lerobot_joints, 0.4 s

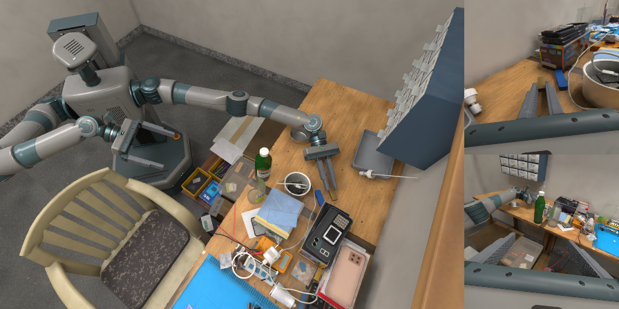R joints 111 5 -81 107 -114 44 -126, 499 310 184, 31 85 -42, 94 -34 0, 128. L joints 85 67 -66 21 -50 54 -66, 712 892 19, 93 -1 -36, -1 -100 0, 19. Torso joints 343. Camera 998 509 884, -51 4 -86, 20 98 -7
{"right_j1.pos": 111.1, "right_j2.pos": 5.0, "right_j3.pos": -80.6, "right_j4.pos": 106.8, "right_j5.pos": -114.1, "right_j6.pos": 44.3, "right_j7.pos": -126.1, "right_grip.pos": 100, "left_j1.pos": 85.4, "left_j2.pos": 67.3, "left_j3.pos": -66.2, "left_j4.pos": 21.1, "left_j5.pos": -49.7, "left_j6.pos": 53.8, "left_j7.pos": -66.3, "left_grip.pos": 15, "t1.pos": 343.3}

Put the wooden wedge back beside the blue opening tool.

{"right_j1.pos": 111.0, "right_j2.pos": 5.0, "right_j3.pos": -80.6, "right_j4.pos": 106.8, "right_j5.pos": -114.1, "right_j6.pos": 44.3, "right_j7.pos": -126.1, "right_grip.pos": 100, "left_j1.pos": 84.7, "left_j2.pos": 67.5, "left_j3.pos": -66.0, "left_j4.pos": 21.7, "left_j5.pos": -49.5, "left_j6.pos": 53.3, "left_j7.pos": -66.2, "left_grip.pos": 0, "t1.pos": 343.3}
